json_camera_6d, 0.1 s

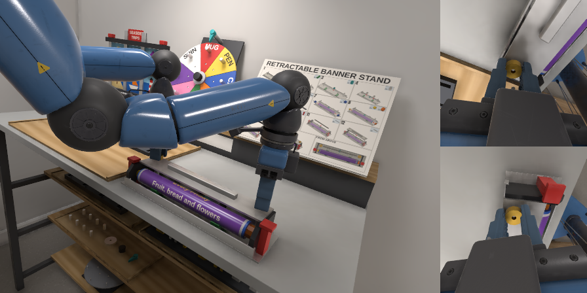R 89 111 525, -14 94 32, -29 27 -92, 23. L -163 18 678, -15 94 32, -29 27 -92, 23. Base. Camera 1258, 15 -94 -32
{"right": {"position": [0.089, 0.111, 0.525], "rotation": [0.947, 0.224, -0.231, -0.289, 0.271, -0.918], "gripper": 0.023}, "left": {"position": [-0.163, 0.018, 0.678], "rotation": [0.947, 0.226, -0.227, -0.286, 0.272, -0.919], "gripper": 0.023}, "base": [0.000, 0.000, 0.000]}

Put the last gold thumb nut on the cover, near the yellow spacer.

{"right": {"position": [0.089, 0.112, 0.526], "rotation": [0.713, 0.325, -0.621, -0.686, 0.138, -0.714], "gripper": 0.013}, "left": {"position": [-0.163, 0.019, 0.679], "rotation": [0.714, 0.327, -0.619, -0.684, 0.139, -0.716], "gripper": 0.013}, "base": [0.000, 0.000, 0.000]}
